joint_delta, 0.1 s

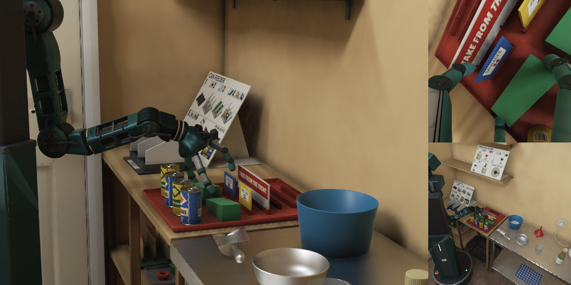R joints 65 0 110 31 -45 141, 326 -397 61, 32 -41 -85, -70 50 -51, 130, tips 0 -54 157, 70 41 152, -73 42 151. Torso joints 723. Base. Camera -1314 -1400 587, 83 51 -22, 52 -85 1

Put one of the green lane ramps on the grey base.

R498501514490489513513t500473496i500499501m504498502 B500500500
